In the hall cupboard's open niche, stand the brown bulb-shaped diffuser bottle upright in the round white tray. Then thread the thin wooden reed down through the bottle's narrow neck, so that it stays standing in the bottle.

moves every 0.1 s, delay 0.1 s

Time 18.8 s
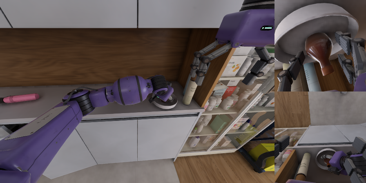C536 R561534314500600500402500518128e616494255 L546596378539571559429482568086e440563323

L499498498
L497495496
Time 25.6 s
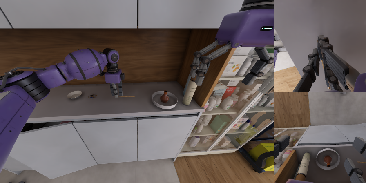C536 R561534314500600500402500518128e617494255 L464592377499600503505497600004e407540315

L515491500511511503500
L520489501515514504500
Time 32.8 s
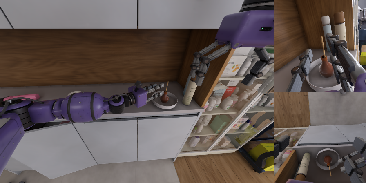C535 R561534314500600500402500518128e617494255 L523571363582500557557500418040e392560302

L494499496
L498500499
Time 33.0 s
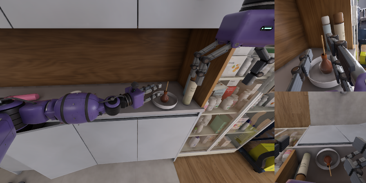C535 R561534314500600500402500518128e617494255 L521570362582500557557500418040e391559301

hold
L500500500
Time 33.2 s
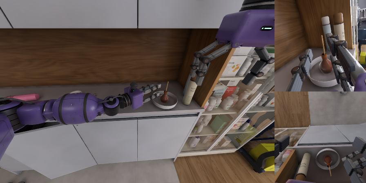C536 R561534314500600500402500518128e617494255 L521570361582500557557500418040e390559301

hold
hold
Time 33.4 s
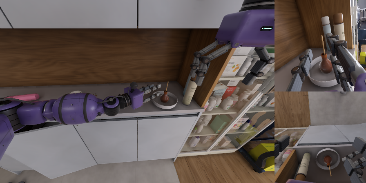C536 R561534314500600500402500518128e617494255 L521570361582500557557500418040e390559301

hold
hold
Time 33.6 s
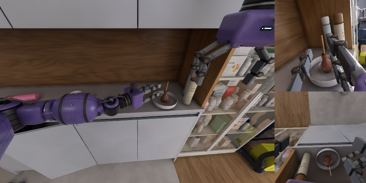C535 R561534314500600500402500518128e617494255 L521570361582500557557500418040e390559301

hold
hold
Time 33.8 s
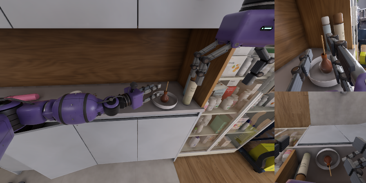C536 R561534314500600500402500518128e617494255 L521570361582500557557500418040e390559301

done
